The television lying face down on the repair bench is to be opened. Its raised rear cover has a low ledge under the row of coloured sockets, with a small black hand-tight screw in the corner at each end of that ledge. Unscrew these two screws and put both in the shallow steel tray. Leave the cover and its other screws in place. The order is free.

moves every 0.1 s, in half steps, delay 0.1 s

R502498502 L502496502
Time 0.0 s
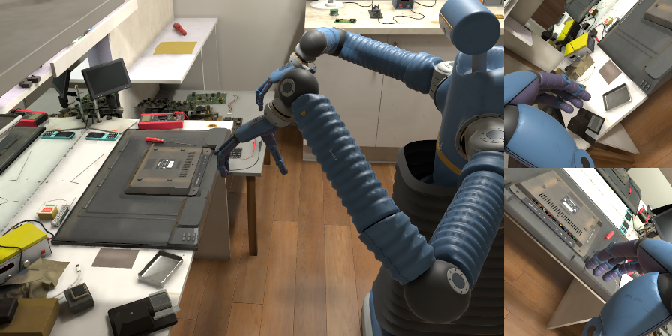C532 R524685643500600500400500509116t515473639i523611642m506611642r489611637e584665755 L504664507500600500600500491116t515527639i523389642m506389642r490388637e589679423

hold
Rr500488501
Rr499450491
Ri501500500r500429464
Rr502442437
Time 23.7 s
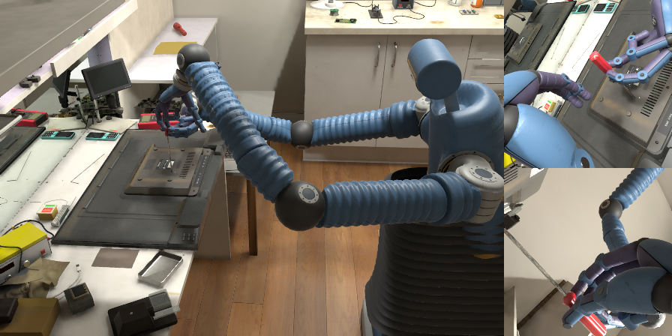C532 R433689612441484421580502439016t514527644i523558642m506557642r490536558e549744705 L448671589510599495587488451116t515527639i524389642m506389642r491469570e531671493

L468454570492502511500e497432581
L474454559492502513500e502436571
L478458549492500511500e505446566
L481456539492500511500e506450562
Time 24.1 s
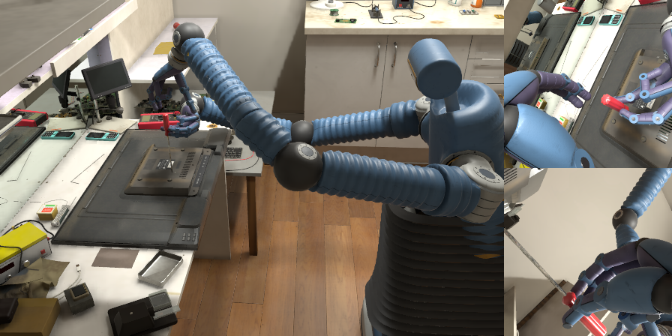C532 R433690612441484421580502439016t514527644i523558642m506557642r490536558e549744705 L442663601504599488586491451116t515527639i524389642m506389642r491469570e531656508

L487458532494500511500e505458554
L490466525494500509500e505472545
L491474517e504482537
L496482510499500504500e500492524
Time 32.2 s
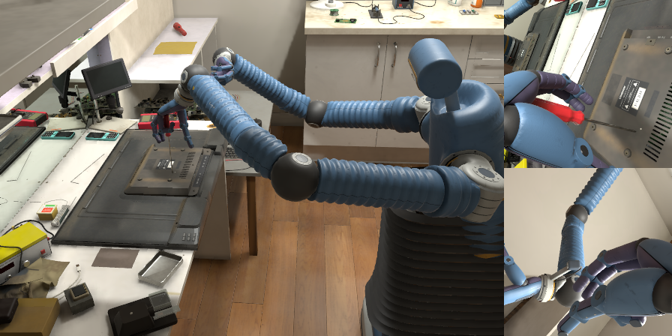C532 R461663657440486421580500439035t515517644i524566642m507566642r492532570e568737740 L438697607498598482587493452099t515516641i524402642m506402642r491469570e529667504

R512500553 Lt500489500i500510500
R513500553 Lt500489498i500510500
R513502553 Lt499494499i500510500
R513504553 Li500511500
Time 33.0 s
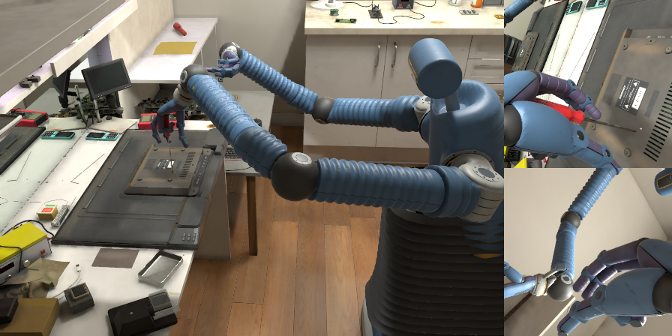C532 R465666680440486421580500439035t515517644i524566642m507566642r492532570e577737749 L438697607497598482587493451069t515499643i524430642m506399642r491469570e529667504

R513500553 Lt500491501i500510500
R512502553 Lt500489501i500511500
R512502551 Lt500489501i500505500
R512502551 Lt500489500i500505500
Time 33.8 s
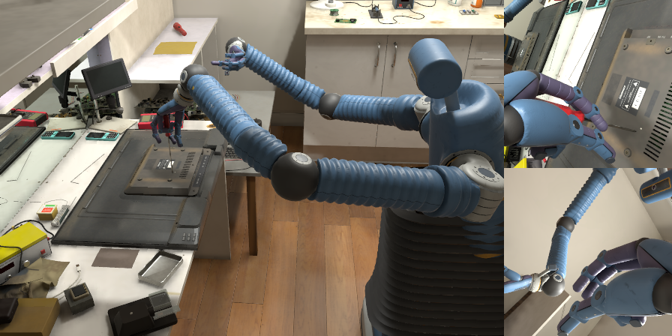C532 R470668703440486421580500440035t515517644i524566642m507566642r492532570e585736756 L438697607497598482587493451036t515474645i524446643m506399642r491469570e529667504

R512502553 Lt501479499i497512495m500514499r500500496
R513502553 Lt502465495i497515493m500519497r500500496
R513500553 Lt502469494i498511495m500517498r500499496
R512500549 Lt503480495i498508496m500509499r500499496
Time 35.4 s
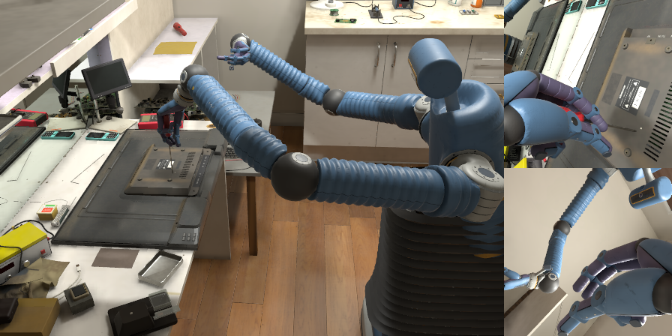C532 R473670721440486421580500439035t515517644i524566642m507566642r492532570e589734760 L438697607497598481587493451008t514470644i524446643m506448643r491469571e529667504

Li500501500
Lm500501499
Lm500500499
Lm500499500
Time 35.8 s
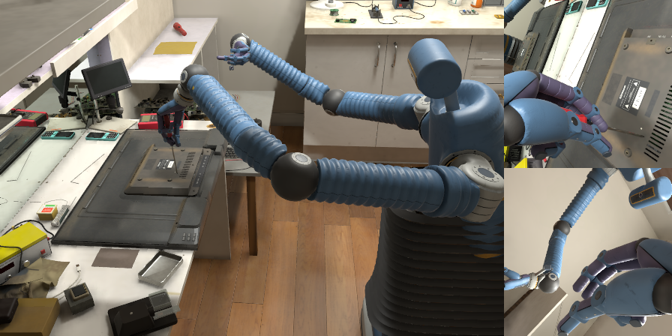C532 R473669721440486421580500440035t515517644i524566642m507566642r492532570e589734760 L438697607497598481587493451005t514470644i524447642m506451641r491469571e529667504

Lm500498500
Lm500497501
Lm500497501
Lt500499500i500502500m500500501
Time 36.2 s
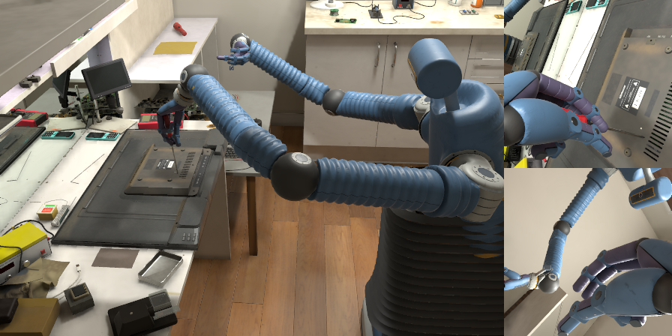C532 R473669721440486421580500440035t515517644i524566642m507566642r492532570e589734760 L438697607497598481587493451007t514470644i524447642m506448642r491469571e529667504

L501502496t500495500i500505500m500504501
L503504496i500506500m500505500
L503504496500500498500t500496500i500506500m500505500
L505502497499500496500t500497499i499501499m500501499
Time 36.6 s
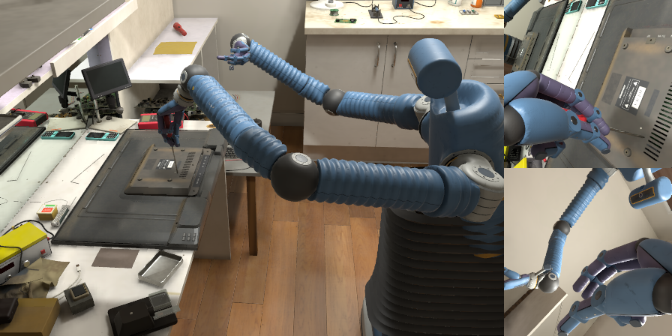C532 R473669721440486421580500439035t515517644i524566642m507566642r492532570e589734760 L439698607498598482587493451000t515465644i524453643m506452643r491469571e529667504

Lt500497499
Lt501499500i499503499m500503499
Lt501490500i498509498m499508497r500499498
Lt502476496i496514494m499513493r500500496
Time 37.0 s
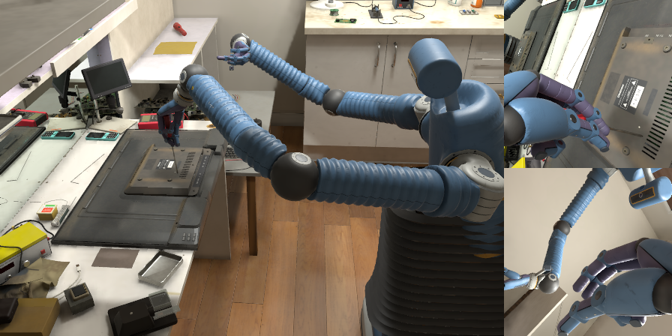C532 R473670721440486421580500440035t515517644i524566642m507566642r492532570e589734760 L439698607499598481587492451000t515463644i524454642m506453642r491468570e529667504

Lt503465492i495517491m499516490r500500496
Lr500500496
Lt504466491i494515492m500515492r500499496
Lt503472491i494511495m502515493r500499496
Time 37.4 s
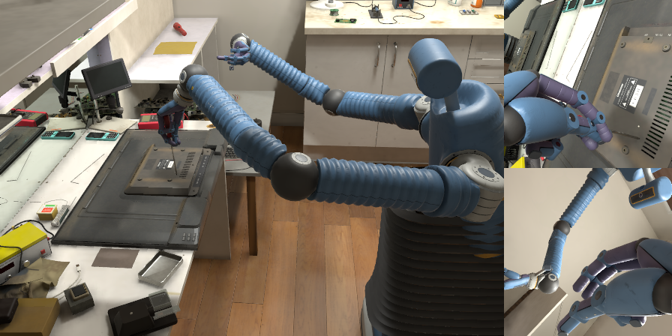C532 R473669721440486421580500440035t515517644i524566642m507566642r492532570e589734760 L439698606499598481587491451000t514452643i523461639m503457639r491468565e529667504

Lt503474492i495512495m501516493r500499497
Lt504475492i496516492m501518492r500499497
Lr500499497
L502500498500500498500t501475492i494511494r500499497
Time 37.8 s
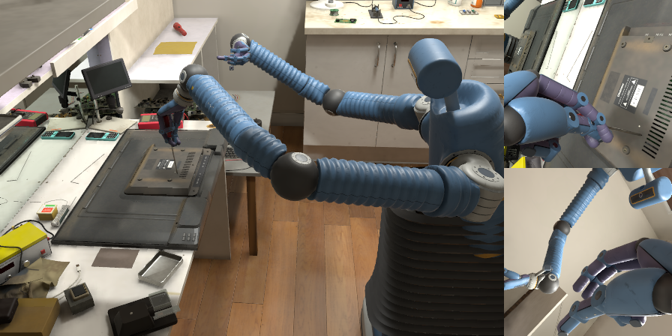C532 R473670721440486421580500440035t515517644i524566642m507566642r492532570e589734760 L439698607499598481587491451000t516452643i524462640m505456641r491467560e529667504

L502496498
L502492498i495512493r500498499
L502488498t504475492i496516491m501520490r500498499
L502486498t503481494i497512494m501517492
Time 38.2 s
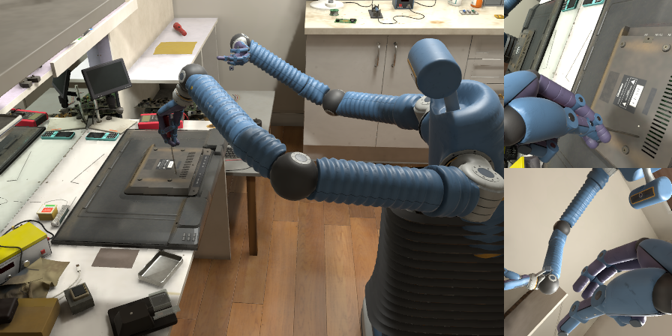C532 R473670721440486421580500440035t515517644i524566642m507566642r492532570e589734760 L439697606500598481587490451000t515452643i524462640m504456641r491464558e529667505

Lt501479493i495509495
Lt500478493
Lt500477493m499516492
Lt501476493i495511494
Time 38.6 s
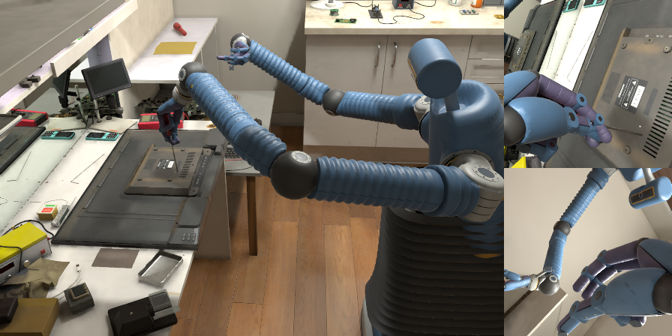C532 R473670721440486421580500439035t515517644i524566642m507566642r492532570e589734760 L439696607500598481587491451000t515453643i523461641m506455642r491464558e529666505

Li495512493m499517491
Lt501476492i495514492m498518491
L502496498502500502500t500482495i496511494
L501494496506500511500t499481494i495509495
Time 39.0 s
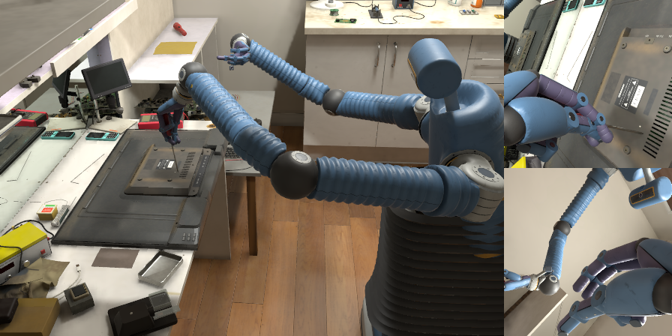C532 R473669721440486421580500440035t515517644i524566642m507566642r492532570e589734760 L439696607499598481587491451000t516452643i524462641m507454642r491464558e529666505

L497494491511502522500t499480494m498517492
L497500491509502518500
L501508494505500509500t498478493
L502510500m497518491
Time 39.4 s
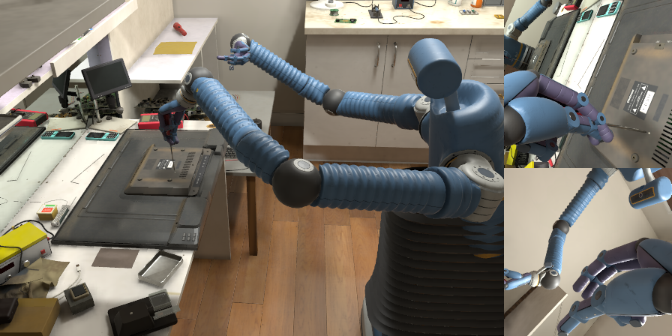C532 R474669721440486421580500439035t515517644i524566642m507566642r492532570e589734760 L438697606489598486587503451000t517452643i525462641m508454643r491464558e530669499

L502508498t498477493i494510494
L502508498e497506506
L503508496t499476492i494510494m499521488
Lt499476492i494510494
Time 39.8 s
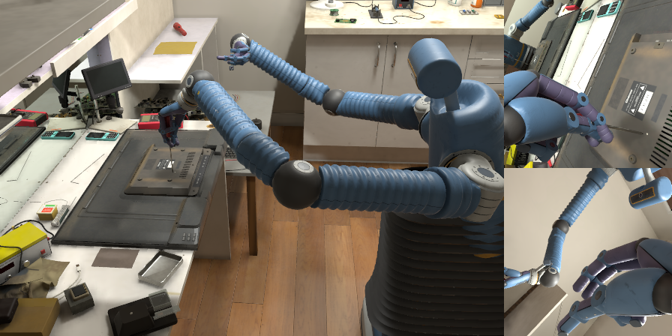C532 R474669721440486421580500440035t515517644i524566642m507566642r492532570e589733760 L438698606488598486587504451000t516452643i524463640m505455642r491464558e530668498

Lm499521488
Lt500475492
Li495512494
hold
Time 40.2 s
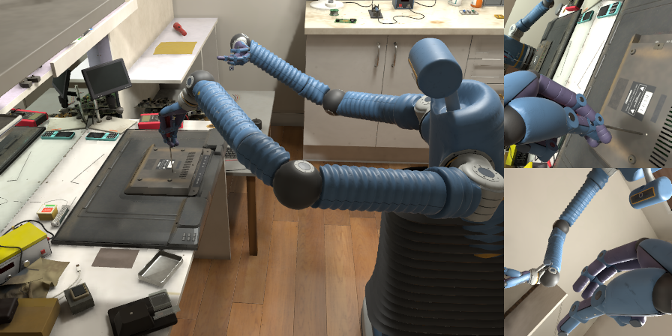C532 R473670721440486421580500440035t515517644i524566642m507566642r492532570e589734759 L438698606488598487587504451000t515452643i523462641m505455642r491464558e530669498

L501508496
hold
L500500498
L500484498
L514476490498484498500
L539478472500450500500
L558490457500424500500e512458502
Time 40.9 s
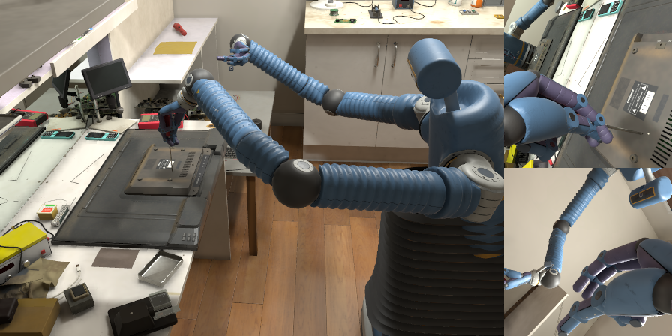C532 R473670721440486421580500440035t515517644i524566642m507566642r492532570e589734760 L439696605490598485591503458000t515452643i523462641m505455642r491464558e531666498

L561500451500412500500
L559500453498410500500
L557502453498410500500e500480526
L545500459498426500500e497484528
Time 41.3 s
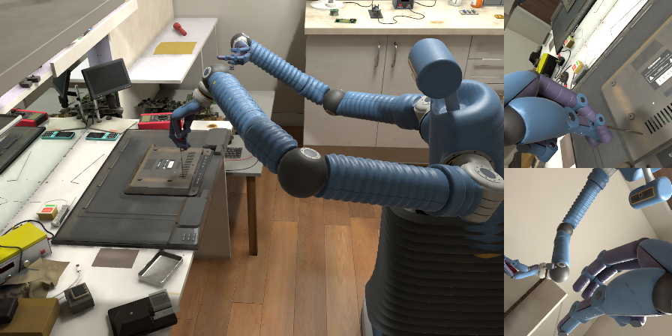C532 R473670721440486421580500439035t515517644i524566642m507566642r492532570e589734760 L452696596500599483598503518000t515452643i523462641m505455642r491464558e533658499

L526498476498460500500
L510498491
L502498498498498498500
Lt499475492
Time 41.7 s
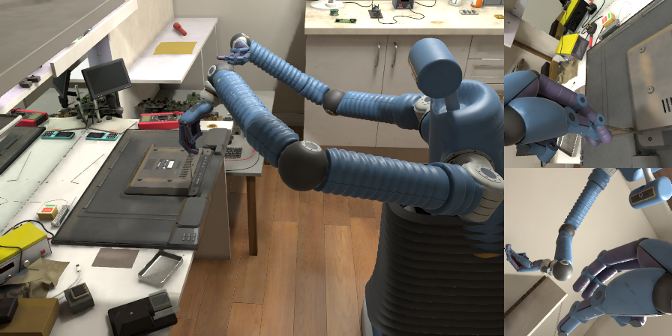C532 R473670721440486421580500440035t515517644i524566642m507566642r492532570e589734760 L457696592504598483590504543000t515452643i523462641m505455642r491464558e533657500

L502496498
hold
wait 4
L500498498
hold
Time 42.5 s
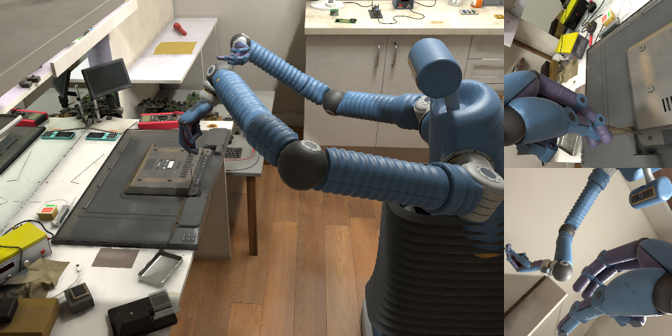C532 R473670721440486421580500439035t515517644i524566642m507566642r492532570e589734760 L457696592505598483590503543000t515452643i523462641m505455642r491464558e533657500

hold
hold
L505498493500536500500
L506498487500574500500e514524429
L506496479502592500500e519534410
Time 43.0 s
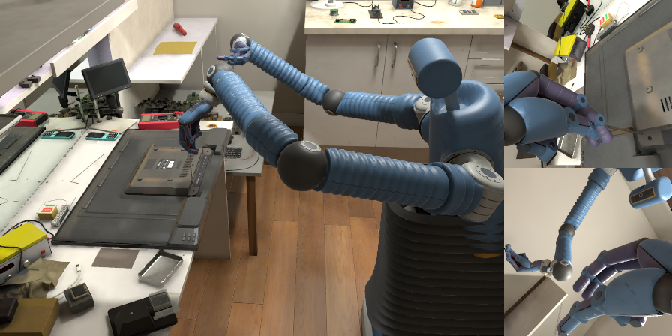C532 R473670721440486421580500440035t515517644i524566642m507566642r492532570e589734760 L457697592502598482596503528000t515452643i523462641m505455642r491464558e535659493

R503494496 L506496479502594500500e518542416
L503496482502594500500e517550422
L499500484502594500500t498475492e513554435
R502496498 L495496483502592500500e509556449
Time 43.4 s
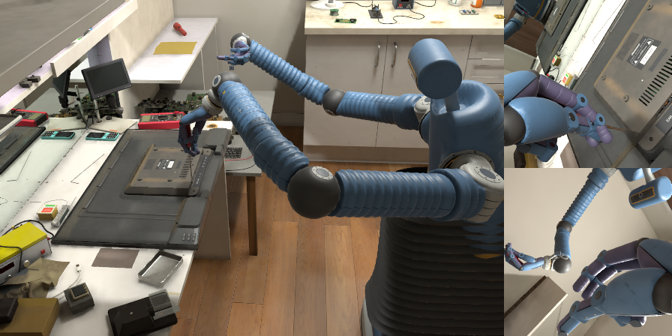C532 R473670721440486421580500439035t515517644i524566642m507566642r492532570e589734760 L456697588491598484593503462000t515452643i523462641m505455642r491464558e539667476

L493496483502592500500e502560464
L492498487502594498500e495566479
L490498488504588499500e488560496
L493496493504558501500e489542504
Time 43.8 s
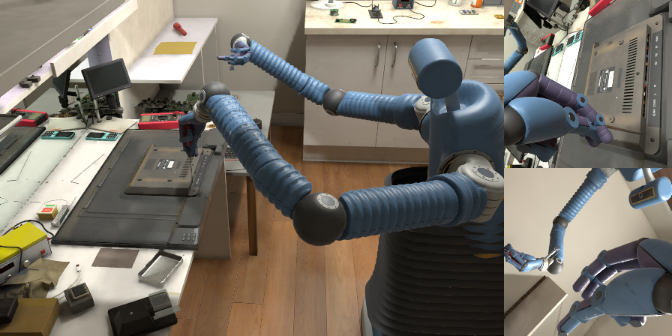C532 R474670721440486421580500440035t515517644i524566642m507566642r492532570e589734760 L454697586483598493550502414000t515452643i523462641m505455642r491464558e539678471

hold
hold
L502498498
L501498496500500498500
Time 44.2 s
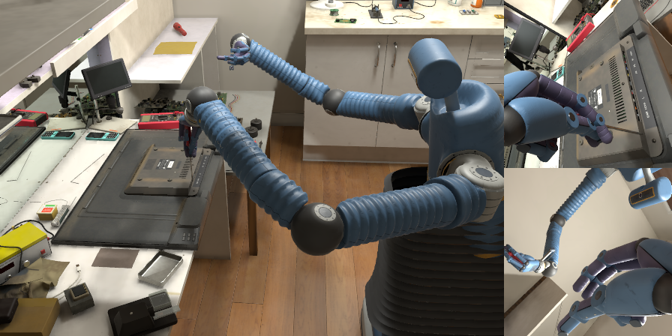C532 R474669721440486421580500440035t515517644i524566642m507566642r492532570e589734760 L454696586482598497534504406000t515452643i523462641m505455642r491464558e539679470

R500496498
L502496498
hold
Lt497476492
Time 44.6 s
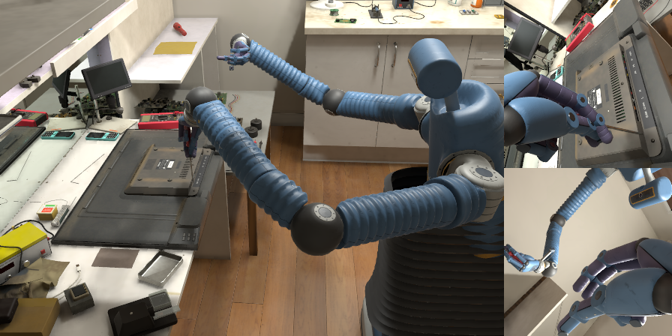C532 R473670721440486421580500439035t515517644i524566642m507566642r492532570e589734760 L454697586483598497534503406000t515452643i523462641m505455642r491464558e539679471

L499496496500520500500
L493496495500554500500
L487498494500582500500
L485500495500592500500e462538569
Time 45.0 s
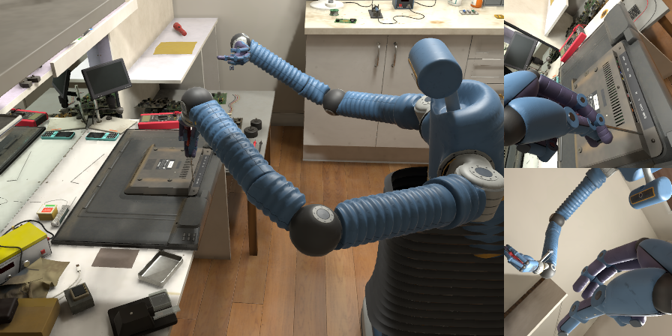C532 R474669721440486421580500439035t515517644i524566642m507566642r492532570e589734760 L453696586482598501510503401000t515453643i523463641m505455642r491464558e536685475

L486498500500592500500e462522583
L489494502500592500500e457510602
R504494499 L489494504500594500500e458502617
L489496506500594500500e460492629
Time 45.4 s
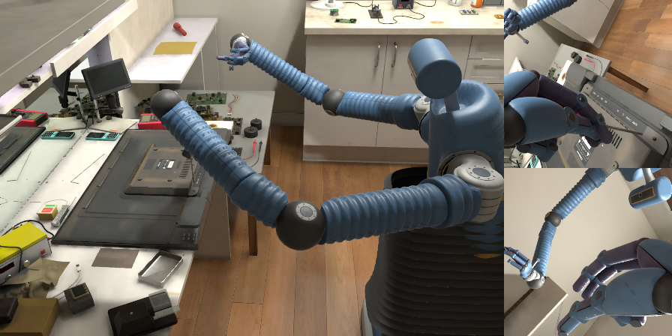C532 R473669721440486421580500440035t515517644i524566642m507566642r492532570e589734760 L449697587486598513447504415000t515453643i523463641m505455642r491464558e528687492

L493496507498578500500e470484617
L497496506498554500500e481482588
L500494502498536500500e492474561
L500496500498530500500e498462550
